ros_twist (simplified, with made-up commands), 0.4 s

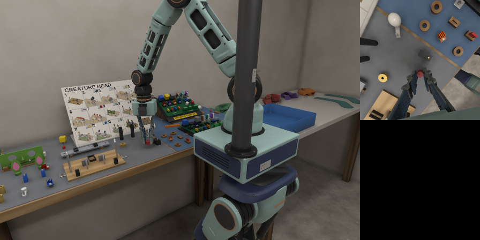R 398 197 44, 0 0 -100, -65 -76 0, 19. Base. Camera -444 580 448, 79 -53 -33, -56 -82 -3

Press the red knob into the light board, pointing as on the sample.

twist: {linear: {x: 0.019, y: -0.094, z: 0.202}, angular: {x: 0.01, y: -0.01, z: -0.02}}
gripper: {position: 0.000}
cmd_vel: {linear: {x: 0.000, y: 0.000}, angular: {z: 0.000}}
